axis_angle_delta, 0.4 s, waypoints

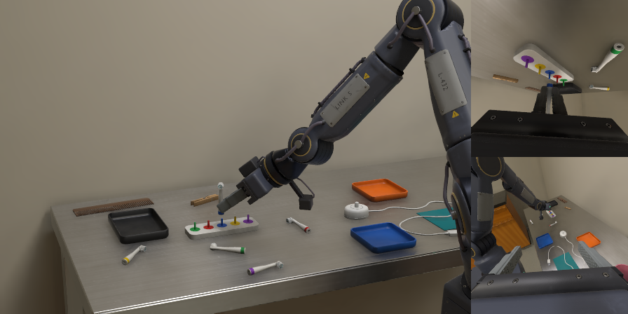R 350 -83 298, 22 86 -45, 94 -32 -13, 110. L 507 484 61, 52 57 -64, -74 67 0, 10. Camera -788 971 610, 89 -35 -31, -36 -93 1

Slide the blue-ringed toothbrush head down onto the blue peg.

right position: 0.0 0.0 0.0; rotation: 0.20 -0.98 0.08 0.1
left position: 0.1 -0.2 -0.5; rotation: 0.95 -0.17 0.28 0.1; gripper: 0.0
